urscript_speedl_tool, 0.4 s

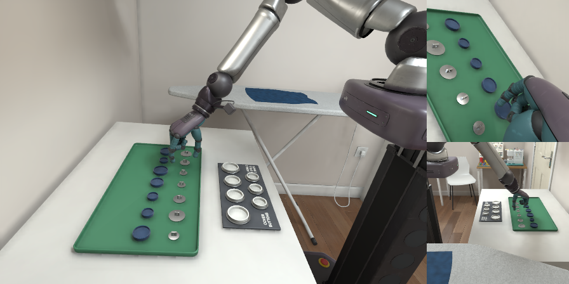R -56 366 635, 1 100 0, -85 0 -52, 39, tips 15 10 124, 15 84 125, 6 44 74, -10 41 66, -22 39 60. Camera 433, 4 44 90, 100 -8 0

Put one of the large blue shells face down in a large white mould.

speedl(in_tool([-0.057, 0.098, 0.036, 0.00, 0.00, 0.00]), a=5)
rq_move(150)
set_thumb([0.000, 0.000, 0.000])
set_index([0.000, 0.000, 0.000])
set_middle([0.000, 0.000, 0.000])
set_ring([0.000, 0.000, 0.000])
set_little([0.000, 0.000, 0.000])
